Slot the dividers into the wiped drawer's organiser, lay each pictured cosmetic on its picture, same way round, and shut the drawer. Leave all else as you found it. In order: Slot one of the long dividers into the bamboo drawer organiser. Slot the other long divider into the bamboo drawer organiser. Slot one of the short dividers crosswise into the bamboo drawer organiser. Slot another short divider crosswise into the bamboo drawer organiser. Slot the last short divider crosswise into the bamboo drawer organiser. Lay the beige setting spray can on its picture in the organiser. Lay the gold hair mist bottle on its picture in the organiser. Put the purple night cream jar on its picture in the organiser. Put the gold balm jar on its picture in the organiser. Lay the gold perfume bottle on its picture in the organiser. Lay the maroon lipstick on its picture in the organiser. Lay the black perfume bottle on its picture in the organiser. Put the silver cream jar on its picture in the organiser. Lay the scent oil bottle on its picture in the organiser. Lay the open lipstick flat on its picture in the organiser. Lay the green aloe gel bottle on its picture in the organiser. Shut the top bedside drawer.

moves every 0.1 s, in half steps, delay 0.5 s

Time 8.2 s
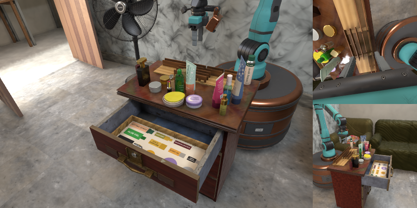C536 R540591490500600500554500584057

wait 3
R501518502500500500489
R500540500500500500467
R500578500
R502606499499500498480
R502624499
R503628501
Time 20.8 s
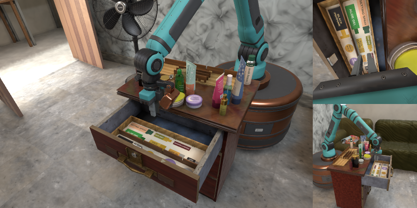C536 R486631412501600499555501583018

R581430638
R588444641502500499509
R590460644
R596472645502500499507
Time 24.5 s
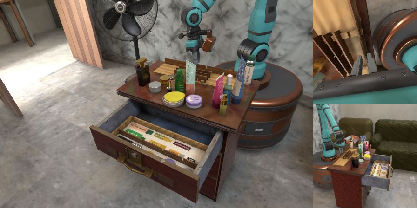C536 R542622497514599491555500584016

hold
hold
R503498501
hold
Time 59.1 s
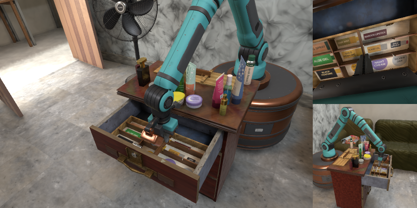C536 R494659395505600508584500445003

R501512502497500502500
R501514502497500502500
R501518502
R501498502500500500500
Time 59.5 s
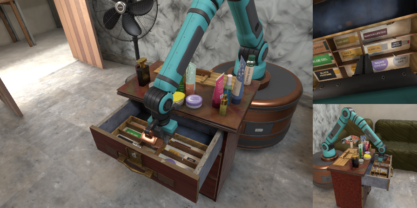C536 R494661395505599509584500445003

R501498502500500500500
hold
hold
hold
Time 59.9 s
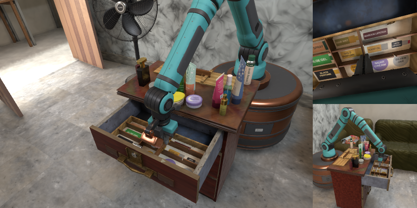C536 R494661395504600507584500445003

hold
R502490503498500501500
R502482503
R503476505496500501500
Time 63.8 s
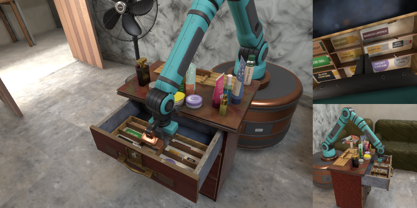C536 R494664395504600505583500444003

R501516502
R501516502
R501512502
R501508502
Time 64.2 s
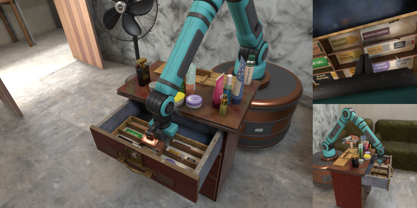C536 R494666395504600505583500444003

hold
hold
R501502502
R501500502500500500511
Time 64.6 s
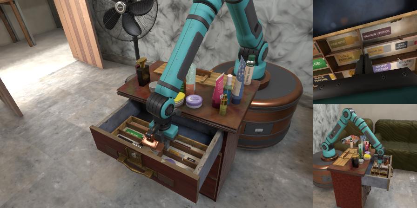C536 R494668395504600505583500444003

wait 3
R500492500
R500478500
R500462500
R501452502
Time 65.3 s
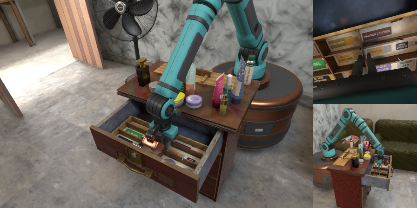C536 R494669395504600505583500444014

R501456502
R501468502
hold
hold
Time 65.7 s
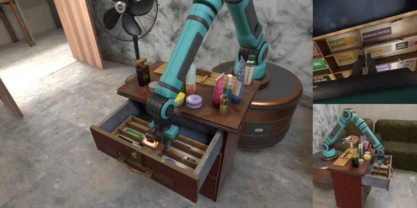C536 R494668395504600505583500444014

hold
hold
R500482507500506500500
R503460515500512500500
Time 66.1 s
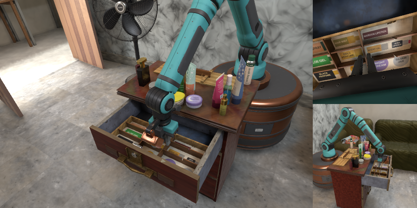C536 R494662395504600505583500444014

R505426528500524500500
R506396540500532500500
R506370551500542500500
R507354556502546499500
R509346560501550499500
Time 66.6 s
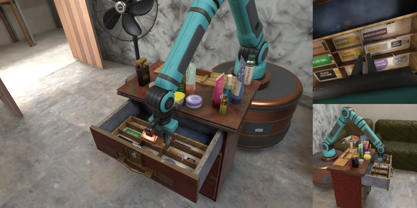C536 R495661395504600505583500444014

R510342562501552499503
R515344570501552498500
R520350578501554498504
R532360590503554499500
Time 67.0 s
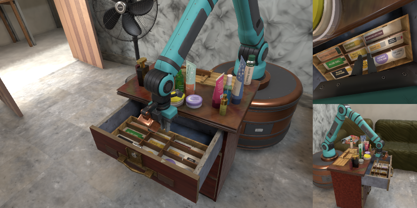C536 R495648400504600505573500432014

R541370600503556499506
R552382609502556501500
R563396616500556500507
R572414625500554498500
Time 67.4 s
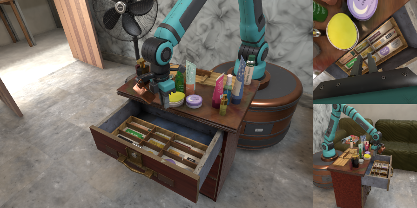C536 R497621411506600503549500413020

R580430631500552498508
R586448636502550498500
R589462638502548500509
R593480639502546500500
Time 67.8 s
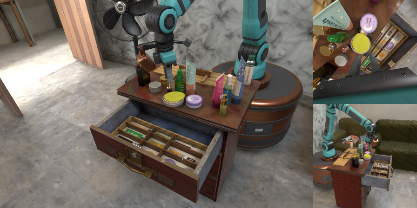C536 R503601426507600502520500402033

R595496638500544500505
R591520632500546498500
R586540623500546498500
R572556603501544497500
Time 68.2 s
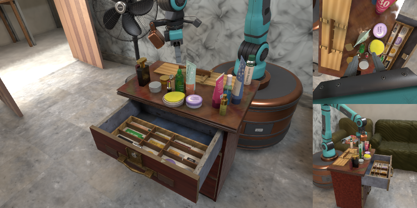C536 R515590447508600499492500400050

R555562581502538499500
R539554555502530499500
R523540535501520502500
R514522520
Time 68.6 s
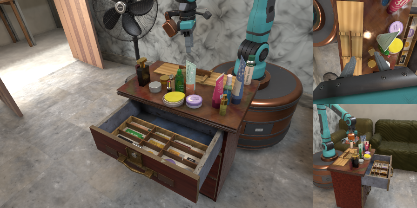C536 R528589466508600497470500405055

R508510509500504500500
hold
hold
hold
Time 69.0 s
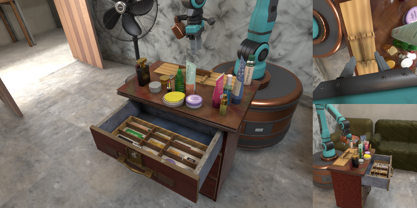C536 R538598480508600496450500414055

hold
hold
hold
hold
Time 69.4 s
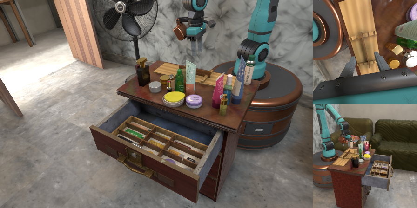C536 R539601482508600495445500416055

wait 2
R501512502501500502487
R501528502501500502463
R501556502
R501576502498500501491
R501588502
R501590502
R501580502
R501566502
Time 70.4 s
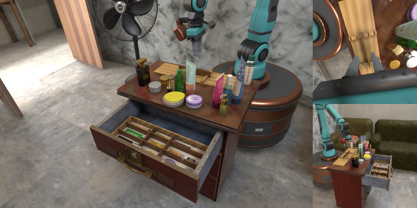C536 R539602482507600496446500416036

R501548502
R501534502
R501520502
hold
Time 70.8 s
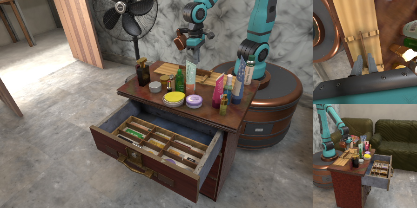C536 R539614482507600495446500416016

R500502500
R500498500500500500484
hold
hold
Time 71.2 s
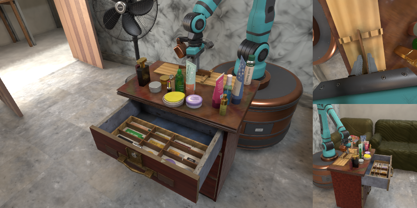C536 R539625482507600495446500416016

hold
hold
hold
hold
hold
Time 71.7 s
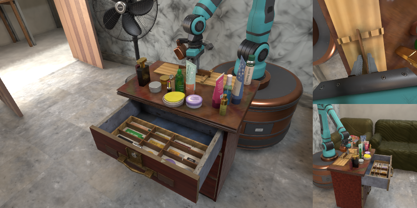C536 R539626482507600495446500416016

R503480501
R502460499
R502430499
R499406496
R494380487500498500500
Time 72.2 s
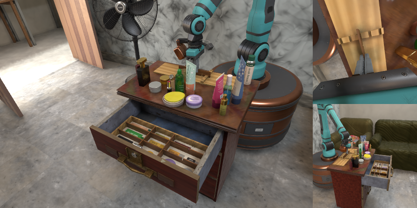C536 R539626482507600495446500416003

R487358473500494500500
R480350451500486500500
R473354425500476500500
R466378394500462500500
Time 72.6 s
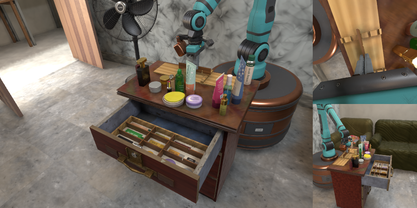C536 R539620482507600495445500416003

R459408369500452500500
R457444349500442500500
R455470339500438500500
R456488331499436498500
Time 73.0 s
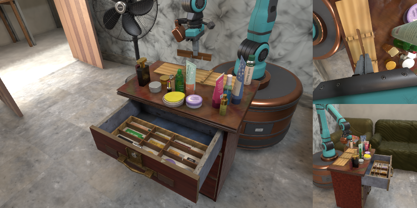C536 R537599478507600495449499414003

R455496330500434498500
R454502329498434498500
R454504331498432500500
R455512331498432500500
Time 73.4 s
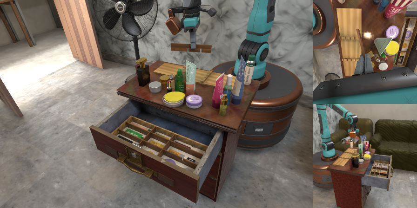C536 R530584458507600498472500404003

R456524333498432500500
R459550340498434500500
R463576352498436499500
R472606371498440499500
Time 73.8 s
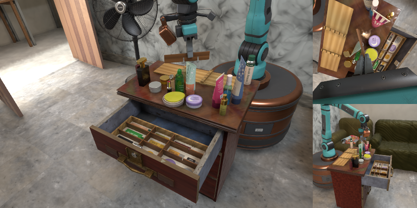C536 R523584431509600501508501400003

R478630391500444500500
R485650415499452502500
R491664436499460502500
R498670456497468500500
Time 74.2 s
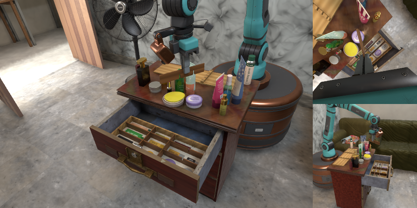C536 R517586409508600504539500408003

R502674472497472500500
R506672483500476500500
R508666488500478500500
R508648491500482500500
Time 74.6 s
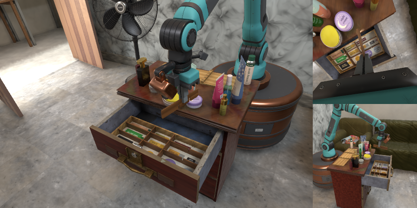C536 R513608388506600507567501426003

R508626494498486501500
R505592496498490501500
R504562499498492501500
R500532500
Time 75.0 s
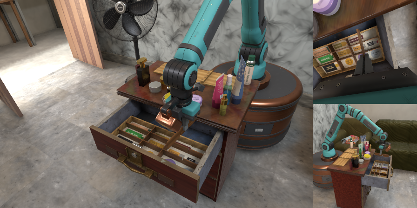C536 R513635383505600507578500437003

R500514500
hold
hold
hold
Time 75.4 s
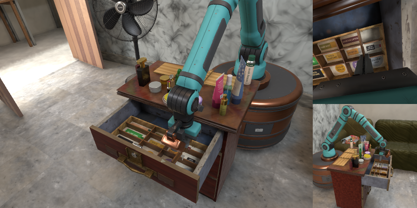C536 R514655382505600507583500444003

hold
hold
R499496503
hold
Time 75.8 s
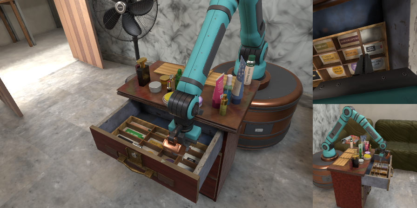C536 R514658382504600507583500445003

hold
R499496503
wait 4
R501498502502500499500
R501502502
R501506502502500496500
R501508502502500496500
R501510502502500496500
R501510502503500498500
R500510500
R499508498
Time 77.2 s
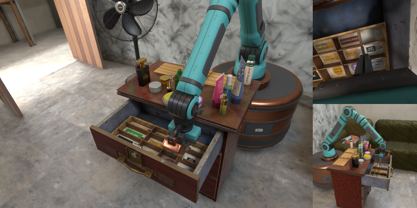C536 R514658382505600508583500445003

R498506497
R499504498498500501500
R500506500497500502500
R499508503
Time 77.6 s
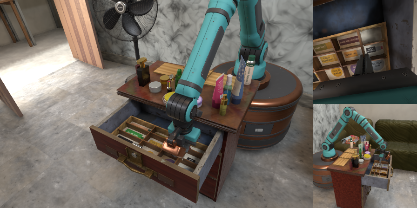C536 R514660382507599509583500445003

R499510503497500502500
R499512503
R501514502
R501514502498500501500
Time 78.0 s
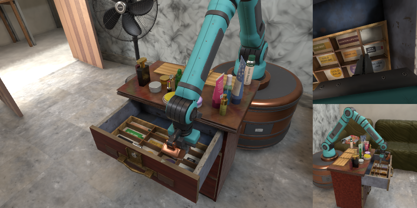C536 R514662381506599510583500445003

R501514502
R499514503
R499514503
R499514503
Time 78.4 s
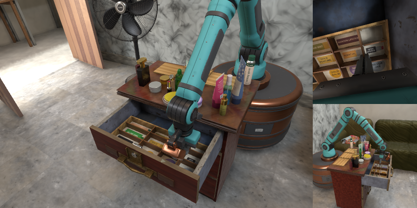C536 R514663382505600508583500445003

R499514503
R501514502
R500514500
R500514500
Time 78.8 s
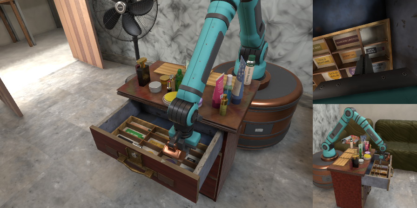C536 R514666382505600507583500445003

R498512501
R499508503
hold
hold
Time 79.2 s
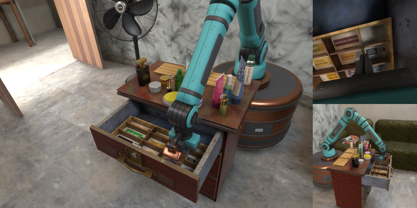C536 R514668382505600507583500445003

R499502503
R499500503500500500511
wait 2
R500494500
R500490500
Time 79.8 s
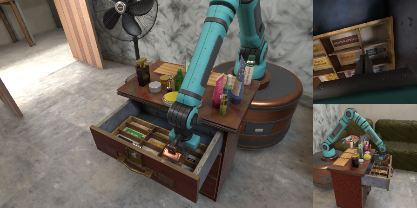C536 R514669382505600507583500445003

R500478500
R501462502
R501454502
R501454502
